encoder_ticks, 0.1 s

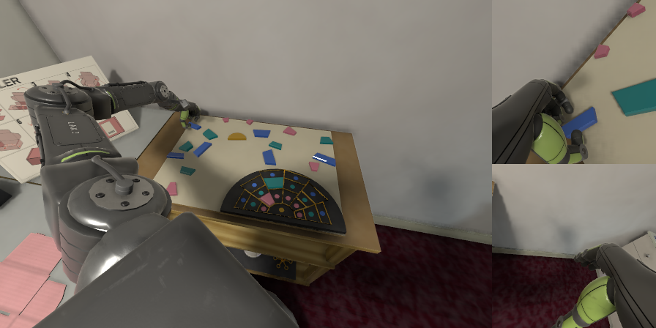R joints 76 42 -47 107 -123 103 -133, 520 -205 257, 0 0 -100, 100 0 0, 96, tips 15 -12 123, 21 106 124, 4 106 125, -13 107 122, -28 104 102. L joints 60 91 -83 65 114 -33 -20, 398 693 26, 1 -1 -100, -96 -27 -1, 15, tips 17 -26 106, 17 -68 108, 6 -44 74, -10 -40 66, -21 -39 60. Torso joints 311. Base. Head 44 49. Camera 77 57 537, 47 46 -75, 70 -72 0
2914,2528,1516,3268,648,3217,537,96,15,-12,123,21,106,124,4,106,125,-13,107,122,-28,104,102,2730,3078,1101,2790,3346,1672,1816,15,17,-26,106,17,-68,108,6,-44,74,-10,-40,66,-21,-39,60,311,0,0,2048,2552,2603

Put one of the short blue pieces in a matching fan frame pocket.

2914,2528,1516,3268,648,3217,537,96,15,-12,123,21,106,124,4,106,125,-13,107,122,-28,104,102,2730,3075,1102,2791,3332,1671,1826,15,17,-26,106,17,-68,108,6,-44,74,-10,-40,66,-21,-39,59,311,0,0,2048,2552,2603
